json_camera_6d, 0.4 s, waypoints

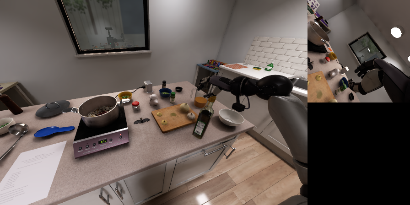R 216 -47 452, -26 38 89, -54 -82 19, 27, tips 13 19 105, 18 59 106, 3 58 105, -10 60 102. Base. Head -19 35. Camera 1465, 0 -81 -58
{"arm": {"position": [0.216, -0.047, 0.452], "rotation": [-0.797, 0.433, -0.421, -0.544, -0.817, 0.190], "gripper": 0.027, "thumb": [0.013, 0.019, 0.105], "index": [0.018, 0.059, 0.106], "middle": [0.003, 0.058, 0.105], "ring": [-0.010, 0.060, 0.102]}, "base": [0.000, 0.000, 0.000], "head": [-0.328, 0.618]}

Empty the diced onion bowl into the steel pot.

{"arm": {"position": [0.098, -0.032, 0.440], "rotation": [-0.682, 0.499, -0.535, -0.649, -0.750, 0.128], "gripper": 0.027, "thumb": [0.013, 0.019, 0.105], "index": [0.018, 0.059, 0.106], "middle": [0.003, 0.058, 0.104], "ring": [-0.011, 0.060, 0.102]}, "base": [0.000, 0.000, 0.000], "head": [-0.327, 0.618]}
